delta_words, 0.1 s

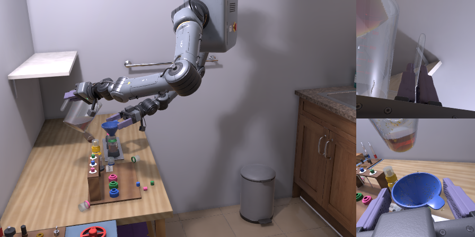R -319 549 1625, -76 18 -63, -64 0 77, 94. L -464 372 1458, -88 23 41, -45 -65 -61, 9. Base. Camera 717, -1 31 95, 100 3 0

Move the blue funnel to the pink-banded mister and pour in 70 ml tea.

R left 16 down 4 near 12 tipaway 0 open 1 L up 1 tipaway 0 close 9 B500500500
